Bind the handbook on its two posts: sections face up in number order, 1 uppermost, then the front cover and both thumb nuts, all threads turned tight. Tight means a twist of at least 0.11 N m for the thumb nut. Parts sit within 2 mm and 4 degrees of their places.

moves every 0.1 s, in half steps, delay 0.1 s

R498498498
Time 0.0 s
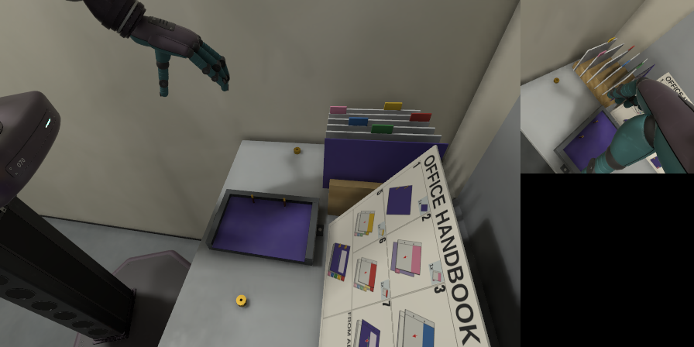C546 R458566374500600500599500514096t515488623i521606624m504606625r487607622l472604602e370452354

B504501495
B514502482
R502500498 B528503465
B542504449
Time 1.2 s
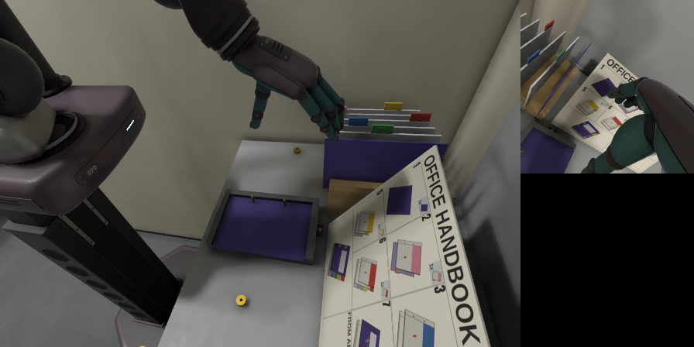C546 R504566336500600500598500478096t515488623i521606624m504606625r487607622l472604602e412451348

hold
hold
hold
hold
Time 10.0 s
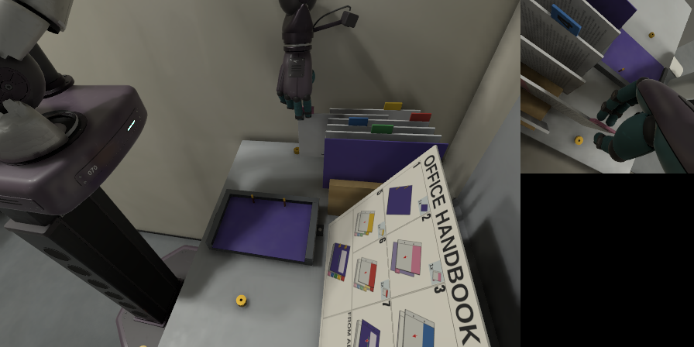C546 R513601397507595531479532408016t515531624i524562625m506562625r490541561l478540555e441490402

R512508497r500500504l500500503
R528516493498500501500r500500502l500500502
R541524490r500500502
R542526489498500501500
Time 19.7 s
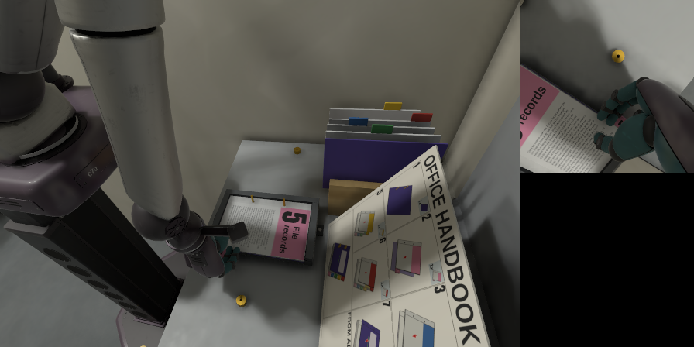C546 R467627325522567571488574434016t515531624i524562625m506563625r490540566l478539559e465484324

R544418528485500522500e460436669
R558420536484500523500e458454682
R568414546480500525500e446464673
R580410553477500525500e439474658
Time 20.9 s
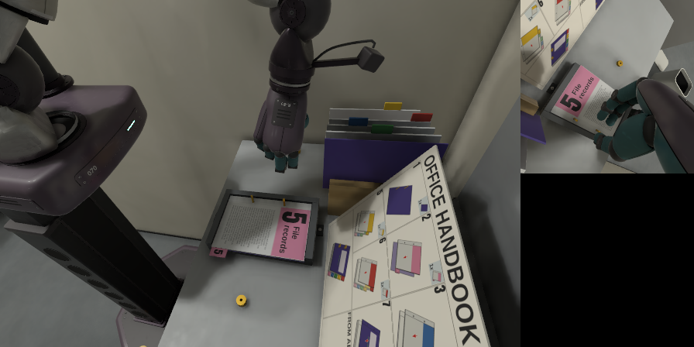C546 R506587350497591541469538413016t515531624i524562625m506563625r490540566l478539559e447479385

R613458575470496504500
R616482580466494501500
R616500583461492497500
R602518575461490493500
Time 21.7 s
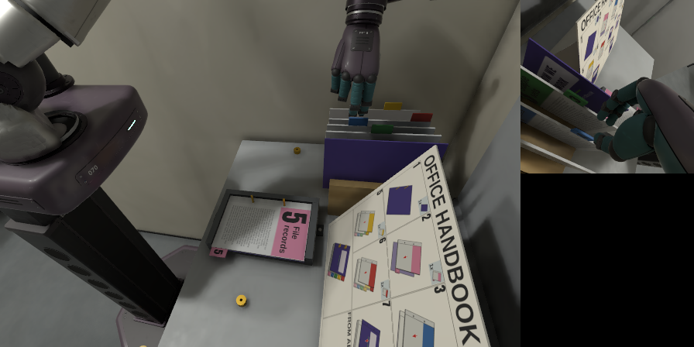C546 R537584369497600506475505403016t515531624i524562625m506563625r490540566l478539559e458504397

hold
hold
hold
hold
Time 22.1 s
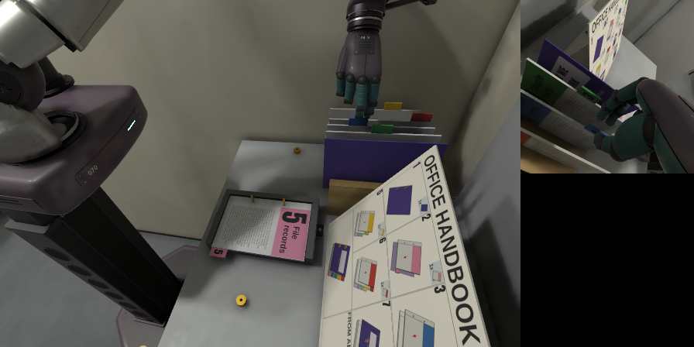C546 R539587371500600500477500403016t515531624i524562625m506563625r490540566l478539559e458508399

hold
hold
R496498498
R497496495
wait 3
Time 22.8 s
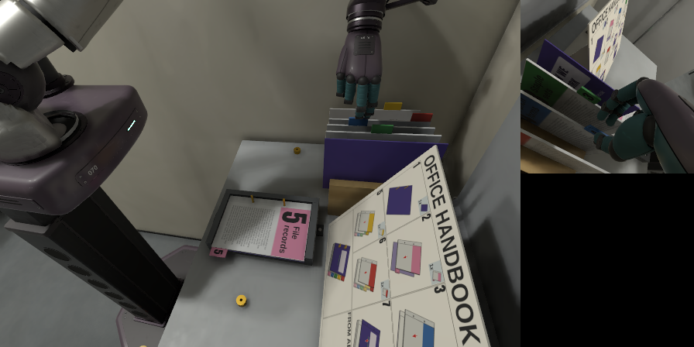C546 R539587371500600500477500403016t515531624i524562625m506563625r490540566l478539559e458508399

R497498499
hold
R497504499497500499500
R497520499494500501500
R497538499492500502500
R497548499492500502500
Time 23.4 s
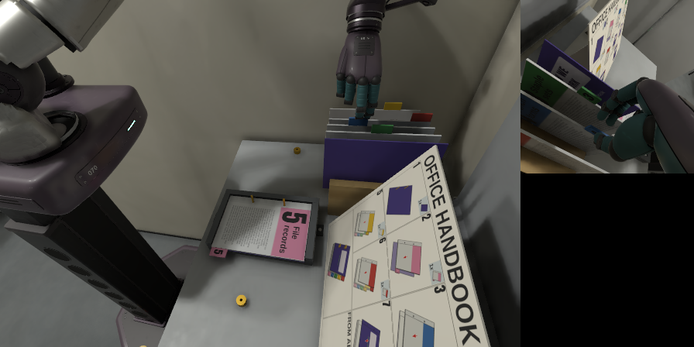C546 R539588371500600499477499403016t515531624i524562625m506563625r490540566l478539559e458509399

R498546497
R496542498
R496536498t500505500i500495500m500495500
R495526496
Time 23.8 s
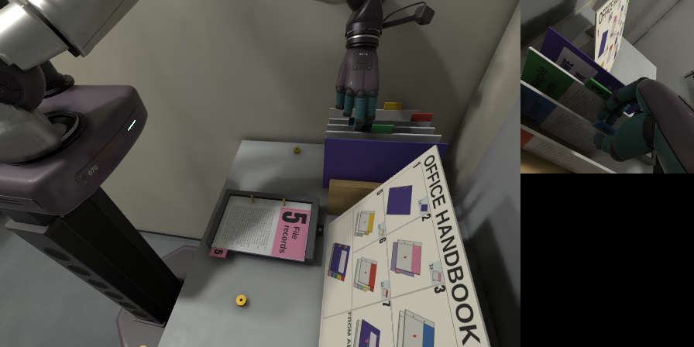C546 R539595371499600495477495403016t515531624i524562625m506563625r490540566l478539559e460515400

R496512493t500505500i500495500m500495500
Rt500505500i500495500m500495500
Rt500504500i500495500m500495500
Rt500501500i500494500m500495500
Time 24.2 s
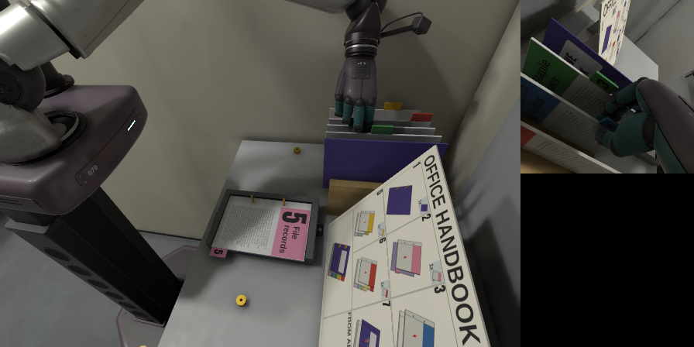C546 R539599370499600495477495403004t515537625i524556626m506555625r490540566l478539559e460516400

Rt500504498i499499499m500499499
Rt501510496i499497498m499497498r500500498l501500498
Rt502516494i499496497m499496496r500500497
Ri499494498m499494497r500500497l501501497
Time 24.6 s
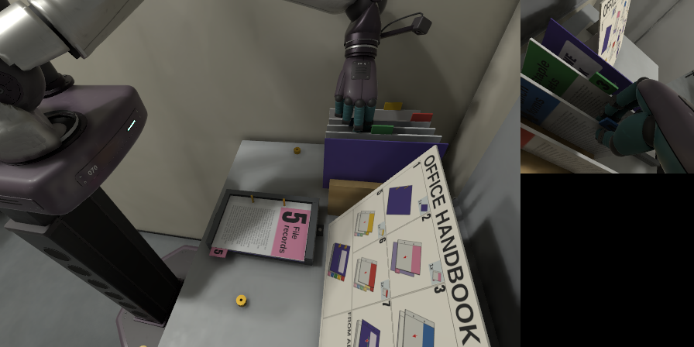C546 R539599370499600495477495403000t515539624i524554625m506554625r490540565l479539558e461516400

R495484499r500500497
R490466499i498494498r500500497l500500498e486486508
R464442505r500500497l500500498
R433424511r500500497l500500498
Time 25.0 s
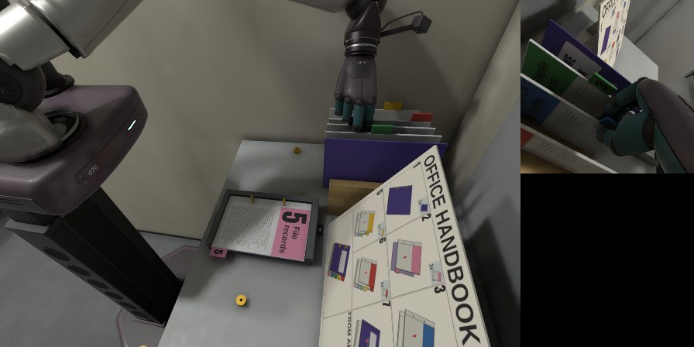C546 R539596370499600495477495403000t515539624i523554625m506554625r490540561l479540555e458514401

R395428519
R369444525t501513496r500501497l500501498
R350466529
R343480529
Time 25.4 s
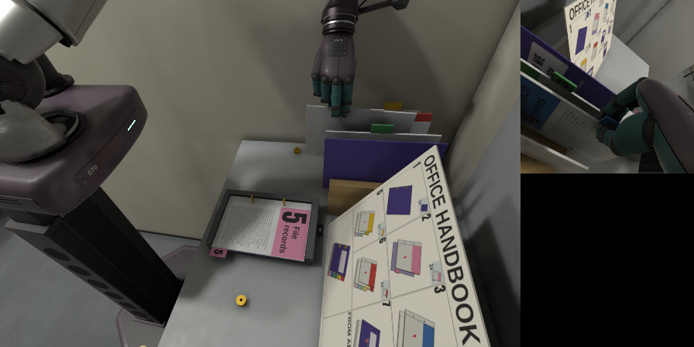C546 R523586374499600496478496403000t515539624i523554625m506553625r490541558l479541553e442500408

R341488525r499501499l500501498
R339494522504502502500
R341498509512504505500
R344500491523506508500t501513495r500501499e407420468
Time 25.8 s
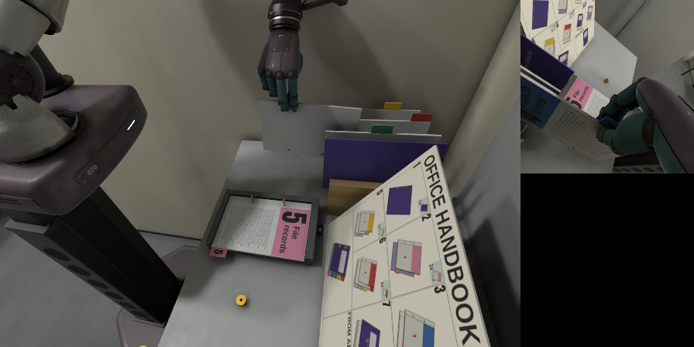C546 R498584378499600497477497403000t515539624i523554625m506553625r490542557l478542551e422488411

R370504451542510513500e454404432
R400512415564514514500
R434520390579514512500
R456528380586512505500e588416349
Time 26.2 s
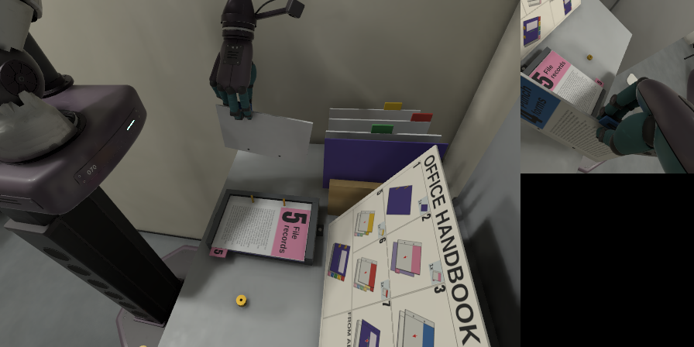C546 R478585374494599516473514405000t515540624i523554625m506553625r490542556l478542551e417476402

R469534384587510494500e602450364
R475542390581510485500e616486381
R479550396576510476500e636518391
R482558397571510470500e656550386
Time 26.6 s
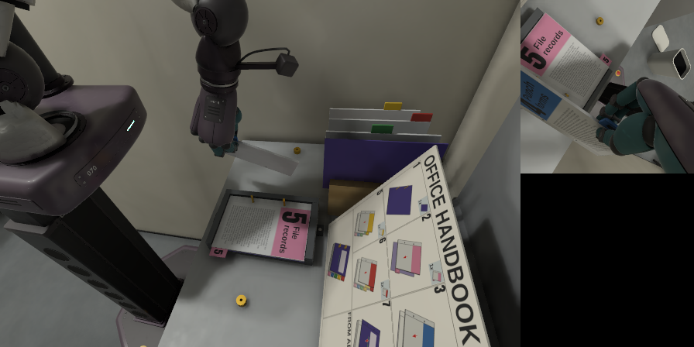C546 R472591355498576565467561428000t515539624i523554626m506553625r490542556l478542551e438467376

R485566398568510465500e674584373
R487574399560512460500e677616355
R487582401555512456500e661636323
R489582409547514457500e624636308
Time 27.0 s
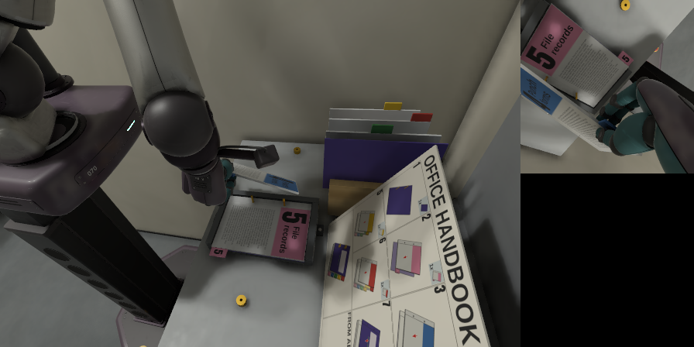C546 R471601341514546588477587458000t515539624i523554626m506553625r490542556l478542551e465482354

R489576421540512461500e584626310
R492556442527510471500e546596357
R494534466515506482500
hold
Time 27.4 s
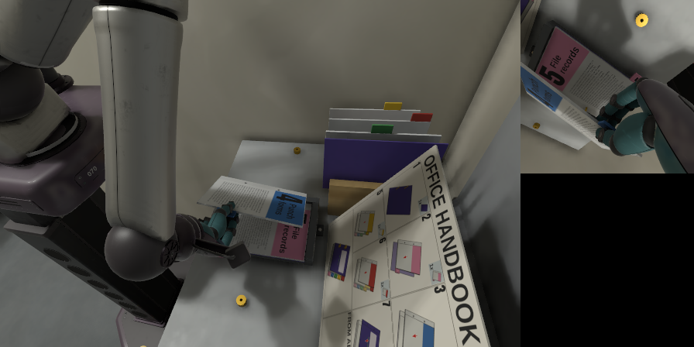C546 R470611329526523594493597478000t515539624i523554626m506553625r490542556l478542551e476499329

Rt499513495i499492497m500496498r500501500
hold
hold
hold
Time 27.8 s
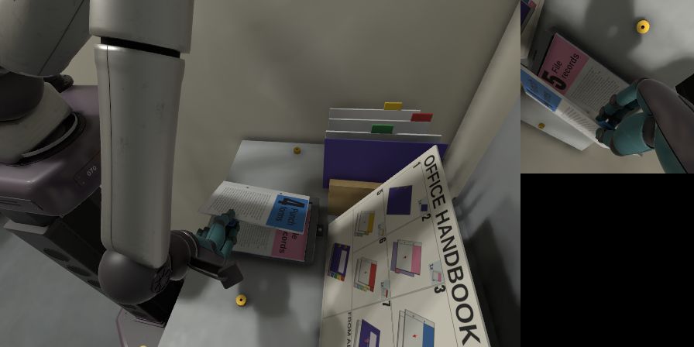C546 R470612328528521594495598479000t515538624i524554625m506553624r490543556l478542551e476500328

hold
R498500501
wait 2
R499520505498498489500
R498540508498496480500
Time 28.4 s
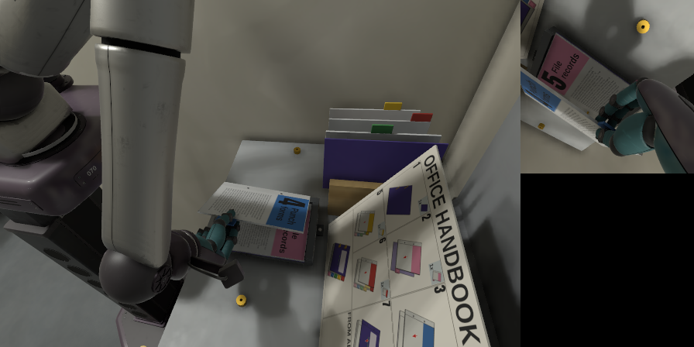C546 R470613328528521594496598479000t515538624i524554625m506553624r490543556l478542551e477501327

R498544508
R498536504498498489500t499514495i498493497m500497499
R498524501497500495500
R497520499495500499500
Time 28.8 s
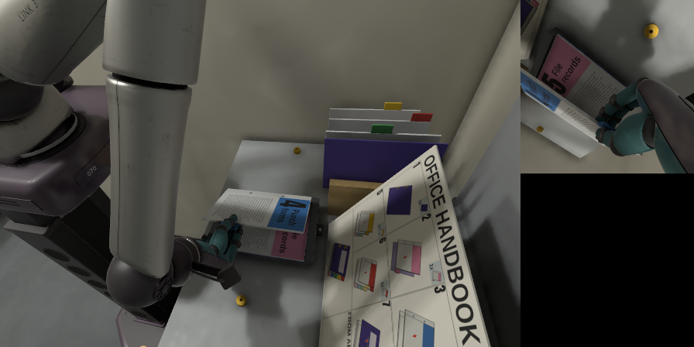C546 R470619329528520594504597478000t515538624i524554625m506553625r490543556l478542551e478506323

R496518498493500500500
R497516495492500502500
R498510497492500502500
hold
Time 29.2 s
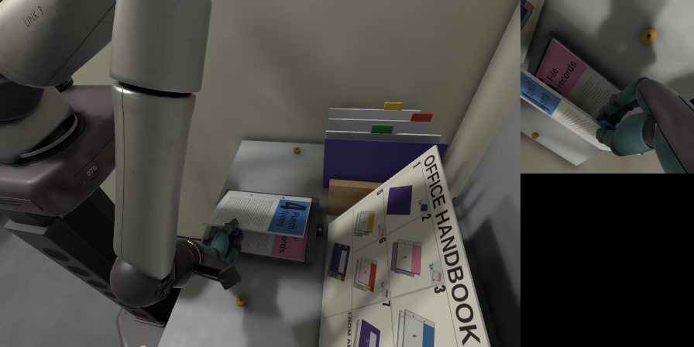C546 R470622328528524593503596474000t515539624i523554625m506553625r490543556l478542551e479508324

hold
hold
R499514494494500501500e505512509
R498528489489500502500e510520513
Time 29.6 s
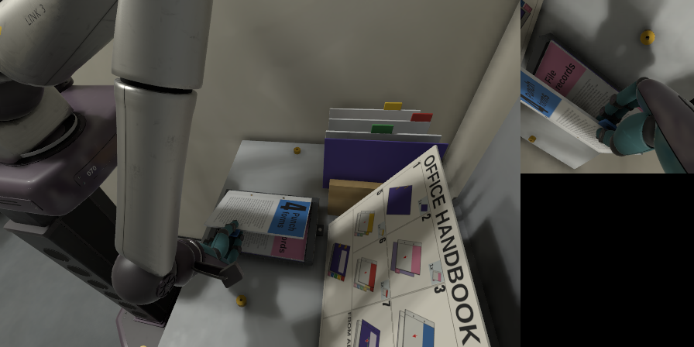C546 R470623328527526593503596473000t515539624i523554625m506553625r490543556l478542551e479507324

R498540489483500503500
R499544494481500504500
R496542498481500504500
R496536498481500504500
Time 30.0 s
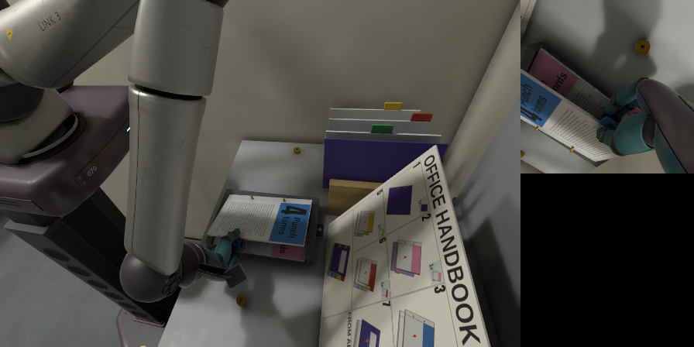C546 R470630327527535590501593463000t514539624i523554625m506554625r490543556l478542551e481512327

R496530498481502504500
R496524498480502505500t500509497i499494498
R495512496477500504500t500503499i500498499m500499499
R493502492474500506500t500499500i500501500m500501500
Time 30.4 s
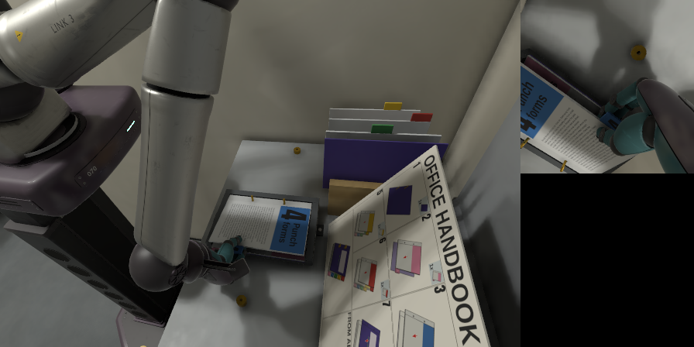C546 R469635326526545585498589454000t515539624i524555626m506553625r490543556l478542551e482512332

R492496486471500505500t500497500i500503500m500504500e498480557
R490494478471500505500t499495500i500504500m500505500
R489496469471500505500t500493500i500506500m500508500r500498503l500498504
R491498464474500506500t500495500i499506499m500505500r500499503l500499503
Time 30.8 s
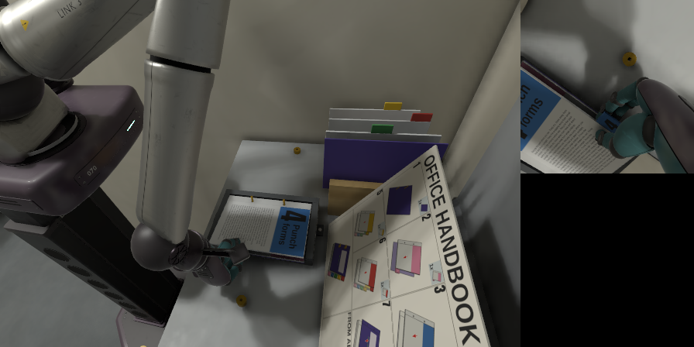C546 R468635323524559577496580440012t515534624i524561626m506560625r490543557l478541551e481509340

R491498473481500504500r500498506l501498506
Rr500499504l501499503
Ri500499500l500500503
R499500498r500500502l500500502
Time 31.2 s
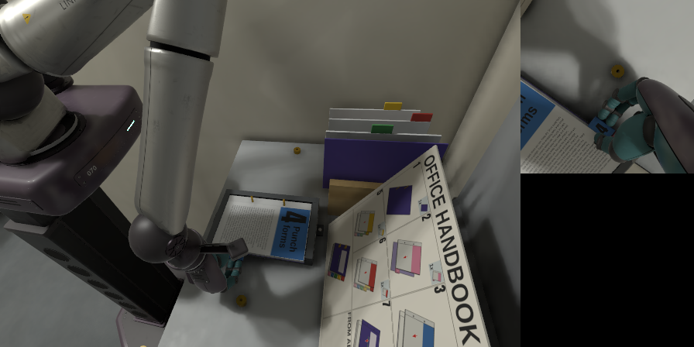C546 R467635319523565572494575434017t515531624i523564625m506562625r490541562l478539557e481508343

Ri501498500r500500502
Rr500500502l500500502
Rr500500502
R498492501498500501500l501500501
R504454502498500504500
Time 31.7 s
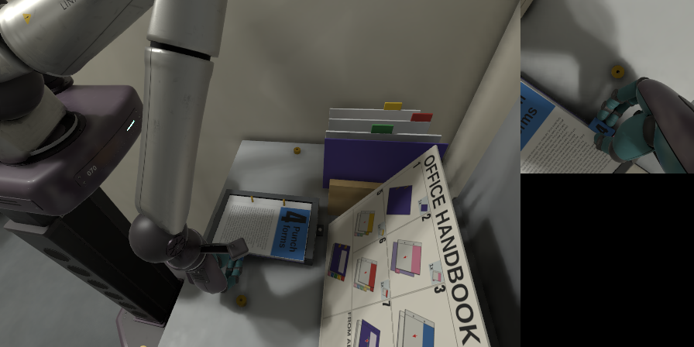C546 R467635319523566572494575434016t515531624i524562625m506562625r490541565l478540559e481508343

R511412507494500510500e453404555
R533386518488502519500e427376601
R556380532479502528500e408386648
R581386543472502532500e402420677
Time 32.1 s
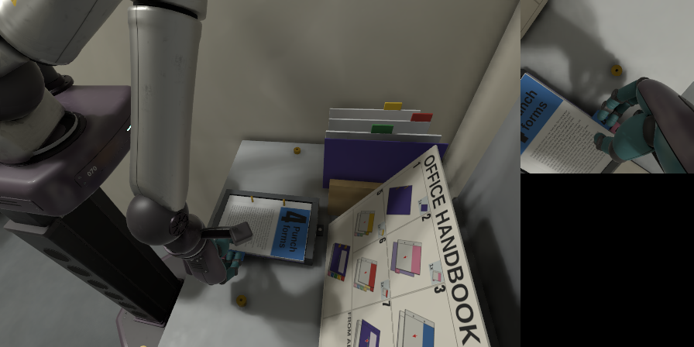C546 R470623321519570569489572431016t515531624i524562625m506562625r490541565l479539559e472492356

R596394550469502534500e405464683
R606402554467502531500e416502669
R608406558468502528500e430528647
R611412560466502525500
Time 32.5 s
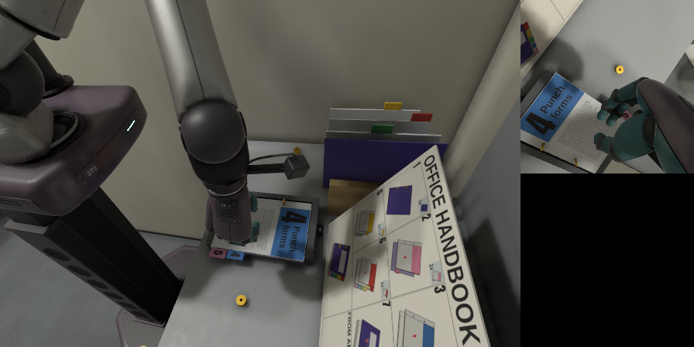C546 R483608327507581559478559422016t515531624i524562625m506562625r490541566l479539559e461487378

R612416562465502520500
R615420563466502517500
R616422564467500515500
R617424566466500513500
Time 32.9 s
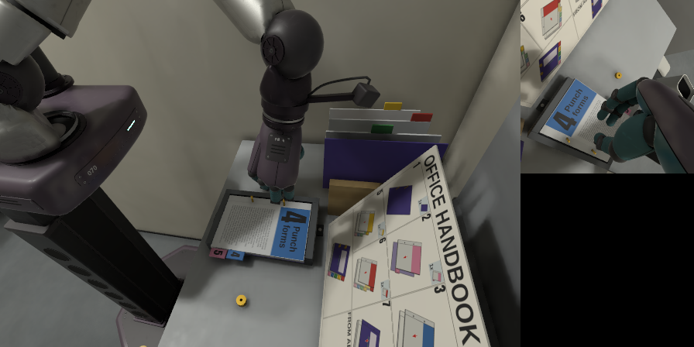C546 R503593337496591540470538412016t515531624i524562625m506562625r490541566l479539559e453496397

R618430568464498509500e514566529
R621442568462498506500e525576520
R623458572458496504500e537588511
R621472573456492500500e545596502
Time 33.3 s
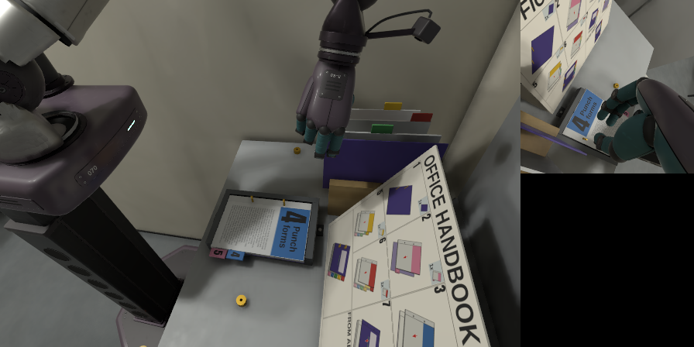C546 R520583346491597524469520407016t515531624i524562625m506562625r490541566l479539559e454504401

R614486568454490497500e547598493
R592506558457488493500
R567524544462488490500
R543530530472490491500
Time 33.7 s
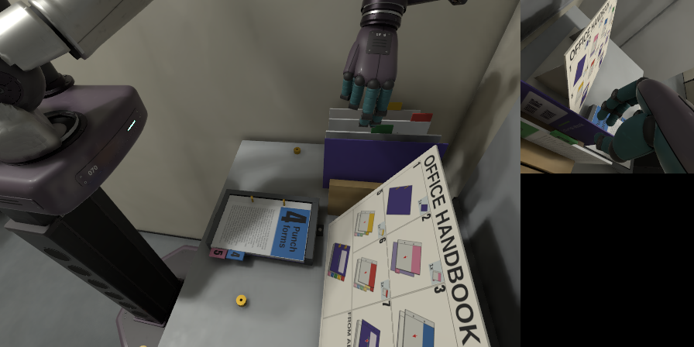C546 R540580357492600495474493404016t515531624i524562625m506562625r490541566l479539559e462522400

R527526519482492492500
hold
R505508501495498499500
R500502500
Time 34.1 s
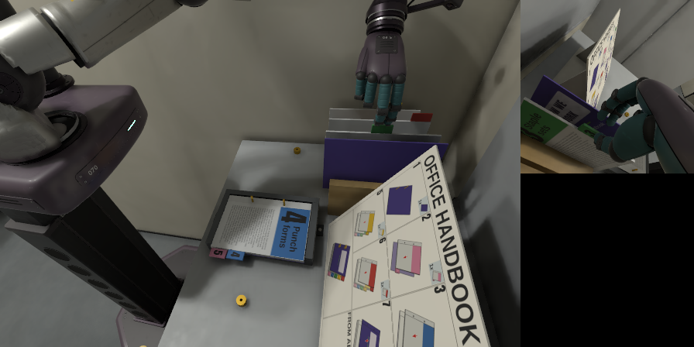C546 R545584360496599484478484404016t515531624i524562625m506562625r490541566l479539559e463527401

hold
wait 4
R496496498
hold
hold
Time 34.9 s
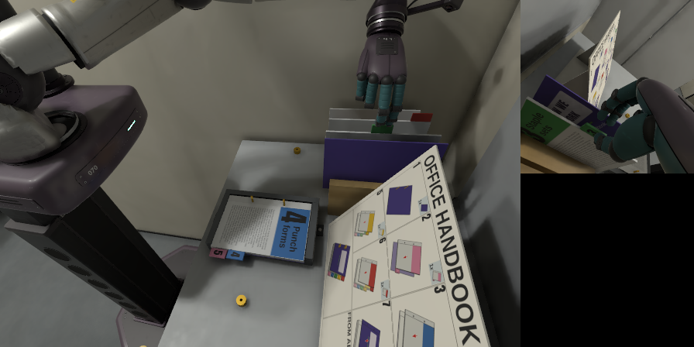C546 R546584360496599483478483404016t515531624i524562625m506562625r490541566l479539559e463528401

R496498498
hold
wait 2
R498518497497500499500
R498536497493500500500
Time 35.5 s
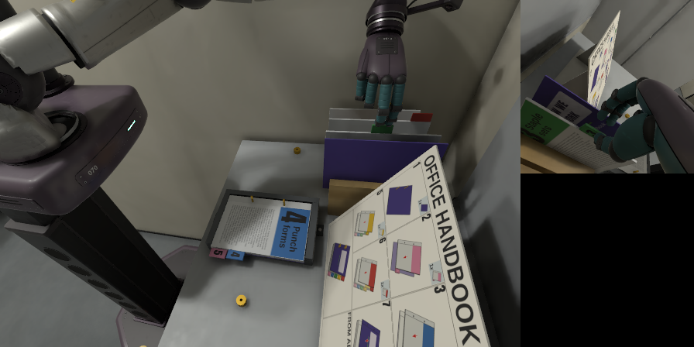C546 R545585359496598483478483404016t515531624i524562625m506562625r490541566l479539559e463528401

R499548498491500501500
R499548498
R497544499
R496538498t500504500i500497500m500495500
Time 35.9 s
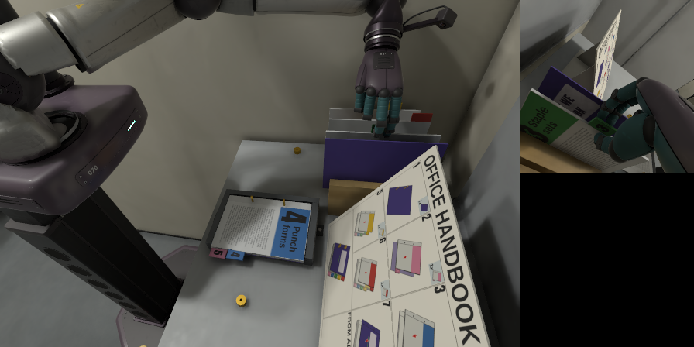C546 R546593359495598479478479405016t515531624i524562625m506562625r490541566l479539559e464533400

R495526496
R496514493t500504500i500497500m500495500
Rt500504500i500496500m500495500
R497500495m500495500
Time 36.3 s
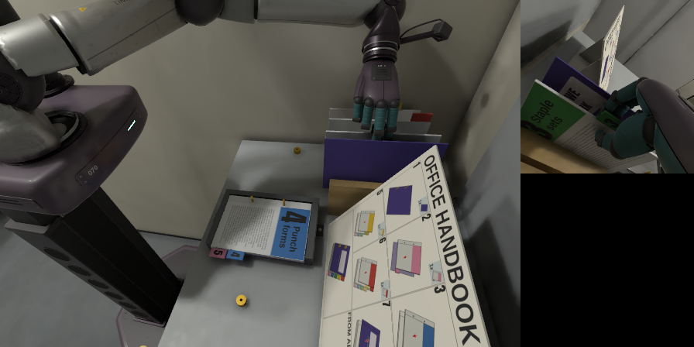C546 R545596359495598479478479405008t515535624i524559625m506557625r490541566l479539559e464535400

Rt500504500i500496500m500495500
Rt500499500i500496500m500499499
Ri500496500m500500499
Ri500496500
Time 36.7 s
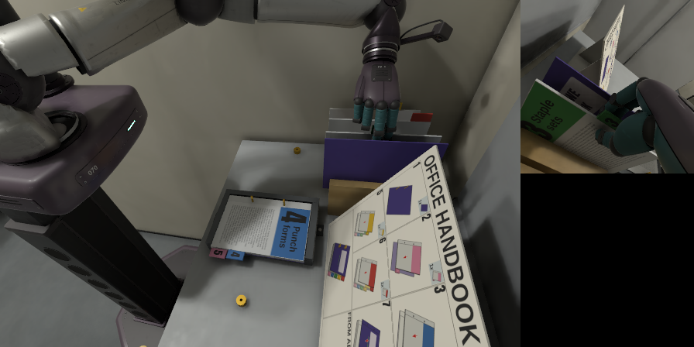C546 R545596359495598479478479405003t515536624i524554625m506554625r490541566l479539559e464535400

Rt500505499i499500500m500497499
Rt501511497i499498499m500495498r500500498l500500498e508478491
Rt502516495i498496498m499493497r500500497e512460484
Ri498494497m499493497l500500497e515442475
